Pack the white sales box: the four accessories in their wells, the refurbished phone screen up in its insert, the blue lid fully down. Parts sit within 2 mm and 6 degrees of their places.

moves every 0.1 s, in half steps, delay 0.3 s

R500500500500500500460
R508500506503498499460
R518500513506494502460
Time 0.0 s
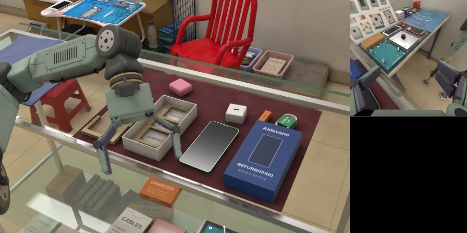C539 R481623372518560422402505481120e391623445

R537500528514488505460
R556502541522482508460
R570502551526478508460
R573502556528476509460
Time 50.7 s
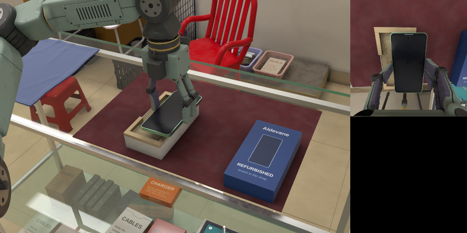C539 R490626420505600495586493450074e401588442

R501510503
R502504504
R499500504
R498498503
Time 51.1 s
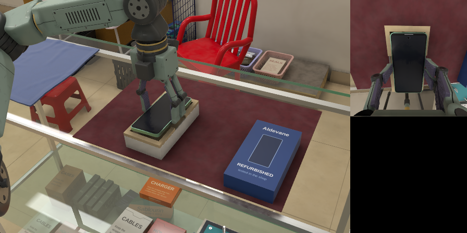C539 R488629421504600494586494450074e399590442

R499502502505500503500
R500508500508500506500
R501512498508500506500
R501512496507500505500
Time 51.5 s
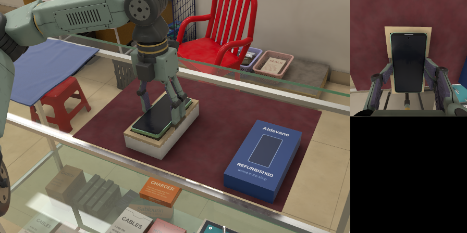C539 R488629422504600494586494450074e400589442

hold
hold
hold
R500500500501500498510
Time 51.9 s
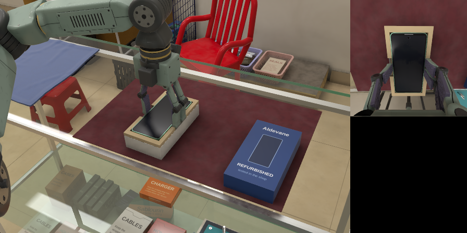C539 R488632421500600500586500450074e402588442

R500500500501500498508
R500500500500500500500
hold
hold
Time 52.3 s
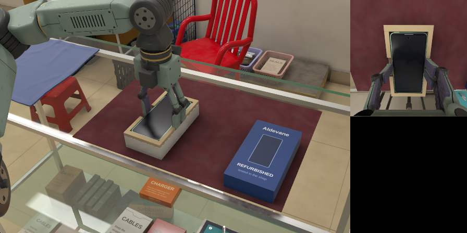C539 R488632421500600501586500449078e401588442

hold
R500484500
R508470496501500498500
R540472481508500496500
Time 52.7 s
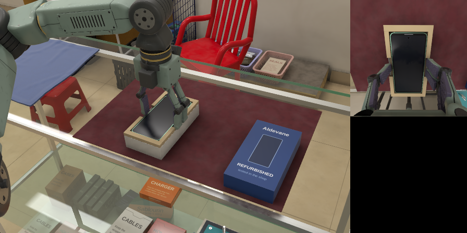C539 R488632421500600500586500449082e401588442

R574484463512500494532e571476493
R592494454515500493500e591474488
R596500452516500491500e595476483
R596500452517498490500e594478477
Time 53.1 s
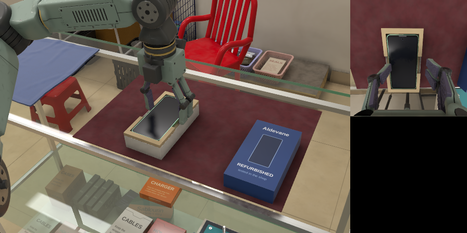C539 R493627419502600504586500450082e405585441

R598500449515500489500e604504479
R597500451515500489500e602510476
R599502452515500489500e598498463
R596500452517500490500e590488455
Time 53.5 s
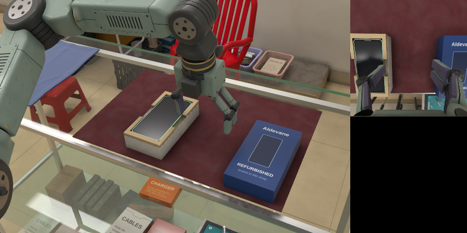C539 R516626407509598516587501450112e431580436

R590500455517500490500
R567500466511500491500
R541500480506500495500
R520500492
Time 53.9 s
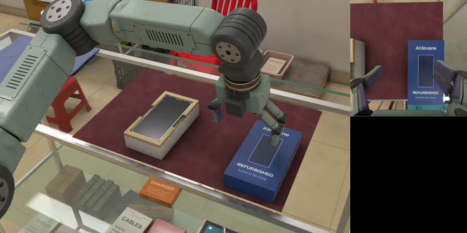C539 R537627397515595528587501450114e451579427

R509500497502500497500
hold
hold
hold
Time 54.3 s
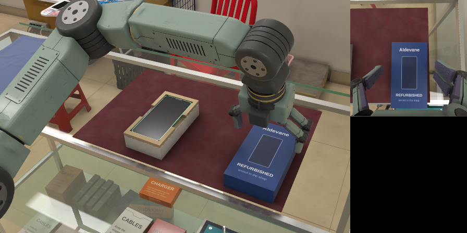C539 R542627394517594531587500451114e456578423

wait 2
R500510500
R498522499
R498538499
R500548500
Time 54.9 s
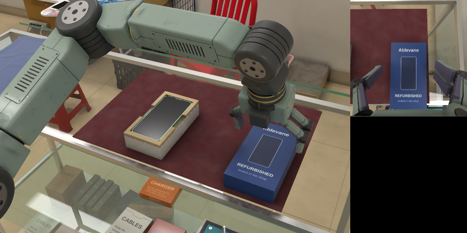C539 R542627394518593531587500451114e456578423

R500542500
R500528500
R500512500
R500504500
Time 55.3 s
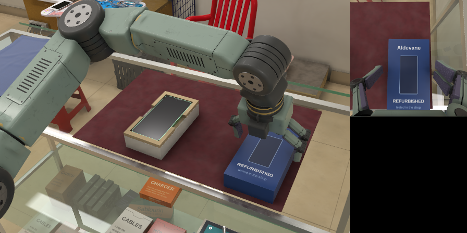C539 R542635394517594531587500451114e456582425

hold
hold
R500500500500500500484
hold
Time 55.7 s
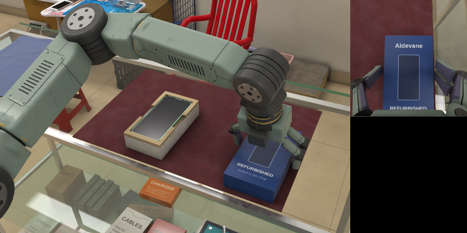C539 R542638394518594531587500451114e456583425

hold
hold
hold
R500500500500500500497
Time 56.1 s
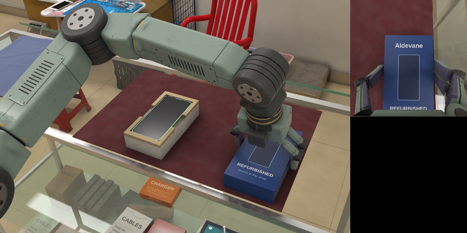C539 R542638394518594531587500451099e456583425

hold
hold
R500486500499500502496
R496468502499502502509
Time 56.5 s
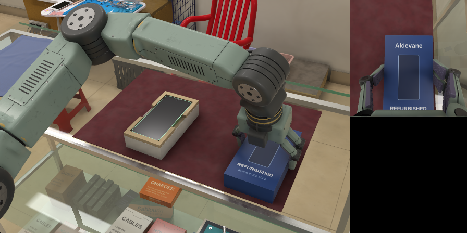C539 R542638394518594531587500451098e456583425

R479444512
R460432523e460488519
R438442537e446508536
R423464549e429512543
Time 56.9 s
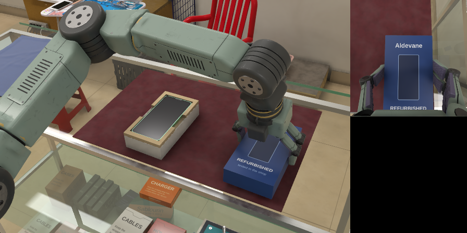C539 R542633394517594530586500450098e456581425

R415484556
R419496551
R439500538
R464502524
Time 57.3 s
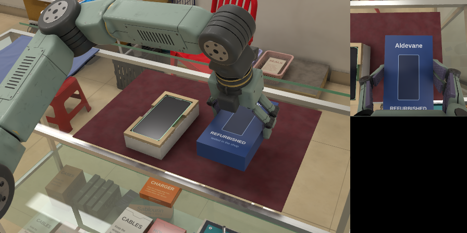C539 R526622404518594530586499450099e439581433

R482502512
R492500504500502500500
R497500501
R500500500500500500500
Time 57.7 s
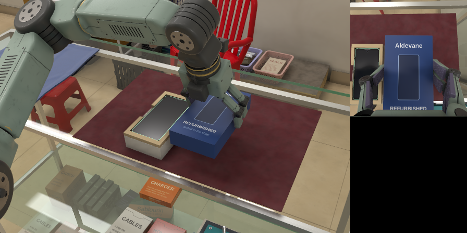C539 R517622410517594530586500450099e430582437

R500500500
hold
hold
R484500509
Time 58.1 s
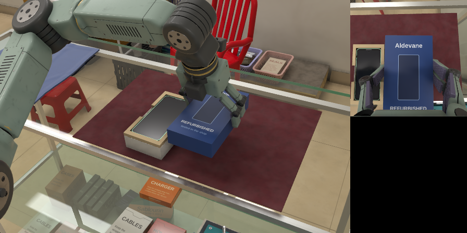C539 R516622410518594530586500449099e429582437

R466502521498500499500
R441502537495500497500
R423502549492500497500e405534525
R412504553492498497500e395544522
R412506553494498498500
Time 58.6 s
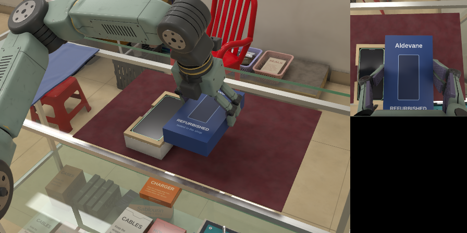C539 R511623413519594529586499449099e420584440

R434508539
R457512526
R482516512500500500500
R495518504
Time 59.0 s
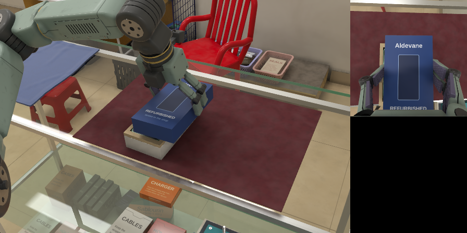C539 R493623424521594525586494450099e399592443

R499512497
R499504494
R501500496
R502502497
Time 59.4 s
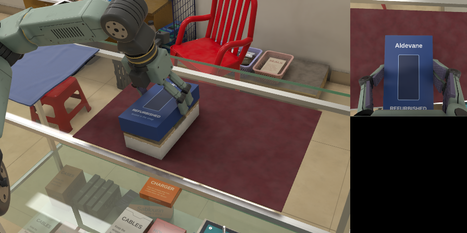C539 R490626426521594525586494450099e396594443

R504504498503500502500
R502508497508500506500
R502506497513500509500
R502504497516500509500
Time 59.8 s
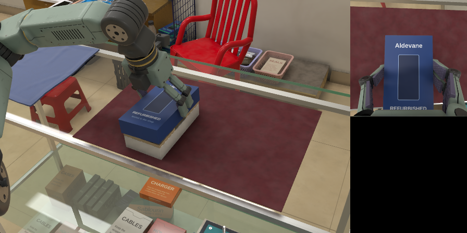C539 R490627426521594525586494450099e397594443

R502502501
R499502504
R498506506497500498500
R498510503495500497500
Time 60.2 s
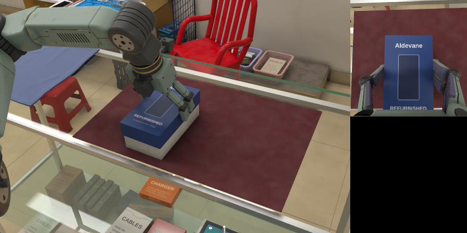C539 R490629425516593533586503450099e400590442

R499514502495500497500
R500518500494500498500
R500522500
R500524500
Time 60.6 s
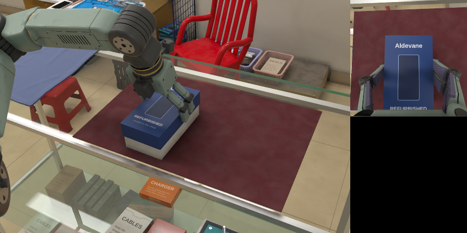C539 R490630426517593532586501450099e399592443

R500520500
R500514500
R500508500
hold
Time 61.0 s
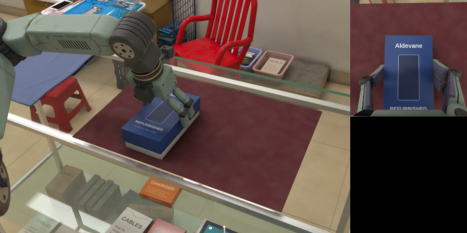C539 R490635426518594530586500450099e398594443

hold
R500504500500500500512
hold
hold
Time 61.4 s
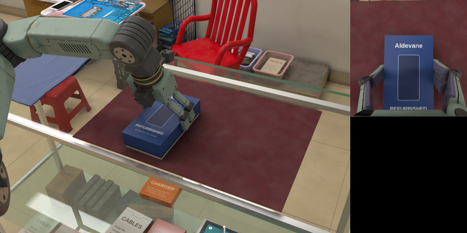C539 R490636426518594530586500450099e398595443

hold
hold
hold
hold
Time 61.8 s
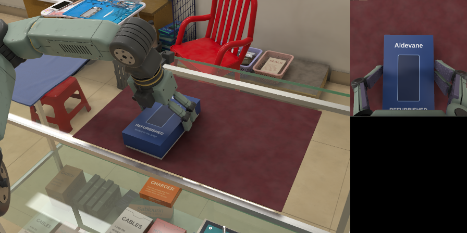C539 R490636426518594530586500450111e398595444

hold
R500484500
R498466499
R496440495
R494418488e507464490
R483416471e506462487
R476426457
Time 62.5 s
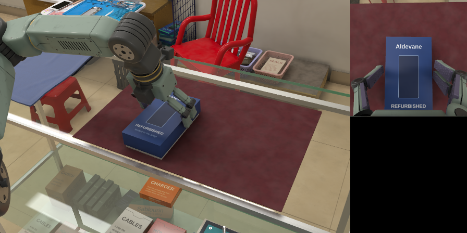C539 R490633426518594530586500450111e398593443

R478450461
R485470473
R492488487
R496496495
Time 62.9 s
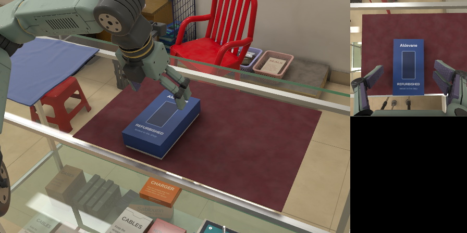C539 R487616420518594530586499449111e398585441

hold
hold
hold
hold
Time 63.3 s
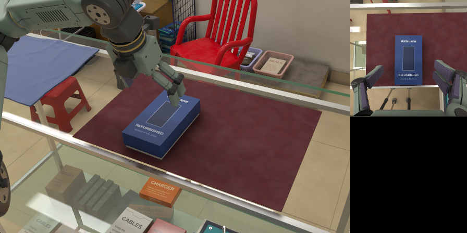C539 R485612416518594530586500450111e398582439

hold
hold
hold
hold
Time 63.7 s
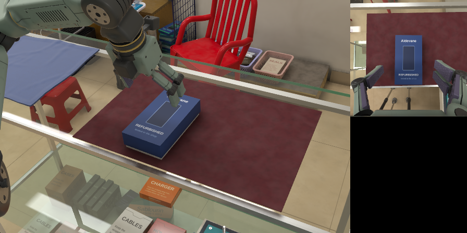C539 R485612416518594530586500450111e398582439

hold
hold
hold
hold
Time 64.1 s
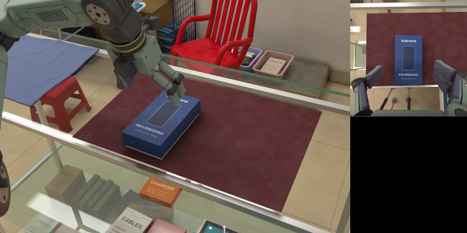C539 R485612416518594530586500450111e398582439

done
